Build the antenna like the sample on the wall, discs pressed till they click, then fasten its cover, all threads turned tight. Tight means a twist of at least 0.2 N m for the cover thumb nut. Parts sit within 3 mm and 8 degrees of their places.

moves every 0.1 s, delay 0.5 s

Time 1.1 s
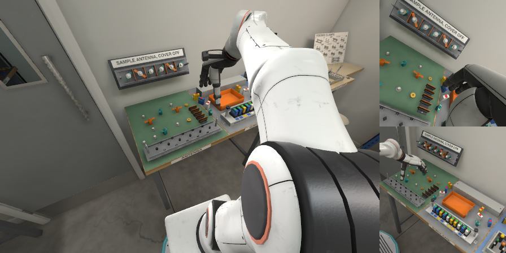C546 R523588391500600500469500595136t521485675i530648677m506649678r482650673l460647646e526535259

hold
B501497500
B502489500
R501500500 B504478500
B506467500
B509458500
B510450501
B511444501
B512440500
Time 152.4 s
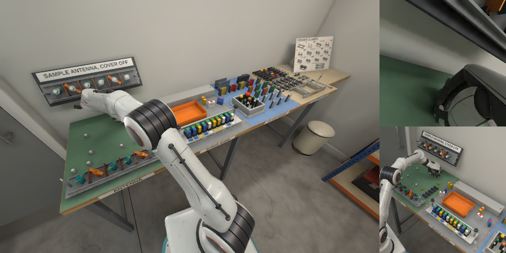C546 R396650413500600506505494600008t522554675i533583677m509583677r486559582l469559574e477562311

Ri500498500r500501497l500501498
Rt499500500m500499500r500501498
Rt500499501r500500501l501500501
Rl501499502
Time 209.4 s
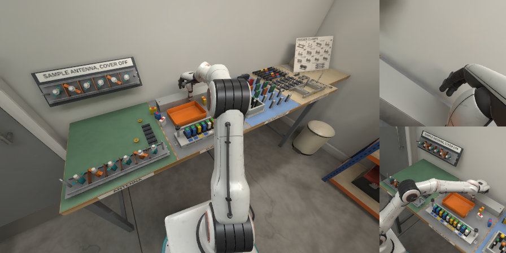C546 R494636468488597523456474586100t521506677i534627678m509627678r486557594l469556585e525555328

R499499499494500497500
R498500499490500495500
R498502500487500493500
R499505500488501493500
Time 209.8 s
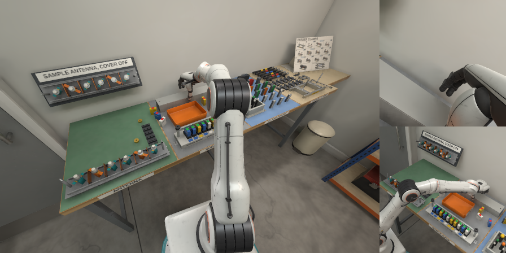C546 R494636468488597523456474586100t521506677i534627678m509627678r486557594l469556585e524555327

R500509499493501495500
R500512498
R500513499
R500510499500500500500
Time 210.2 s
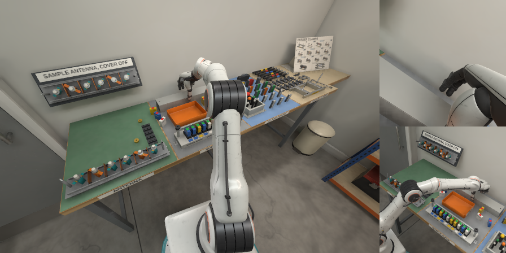C546 R493636467494599509454490588100t521506677i534627678m509627678r486557594l469556585e523559333

hold
hold
R501499499
hold
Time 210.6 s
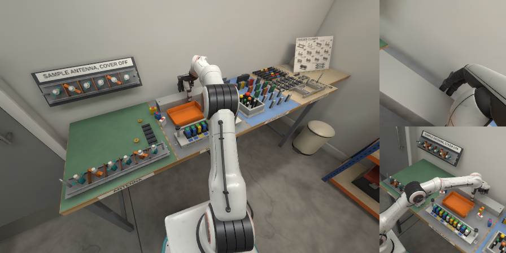C546 R493642467499600502455498589100t521506677i534627678m509627678r486557594l469556585e521563336

hold
Rt500502500i500498500m500498500
Rt500504500i500495500m500495500
Rt500504500
Rt500504500i500495500m500495500
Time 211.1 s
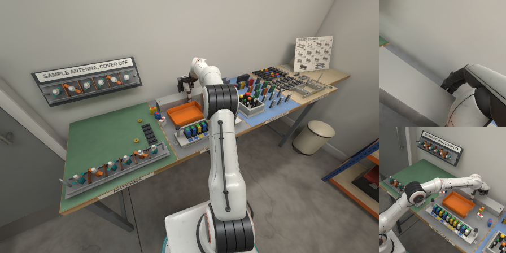C546 R493643467499600502455498589100t521506677i534627678m509627678r486557594l469556585e521563336

Rt500504500i500495500m500495500
Rt500504500i500495500m500495500
Rt500504500i500501500m500501500
Rt500504500
Rt500504500
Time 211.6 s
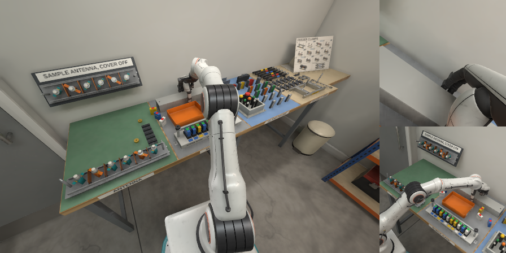C546 R493643467499600502455498589092t522510677i534622678m509622678r486557594l469556585e521563336

Rt500502500i500498500m500498500
Rt500511499i499492500m500492499r500501497l501500497
Rt501521498i499488499m500488498r500500496l501501496
R500497499t501524497i499488499m500488498r500500496
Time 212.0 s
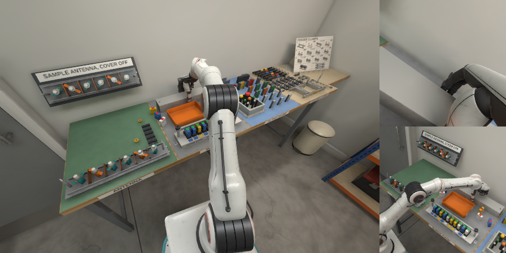C546 R493643467499600502455498589084t522514677i534619678m509620678r486557594l469556585e521563336

R500489499t501526497i499486499m500487498r500500496l501501496
R500477499m500486498r500500496
R498459496m500487498r500500496l501501497
R496445490r500501496l500501497
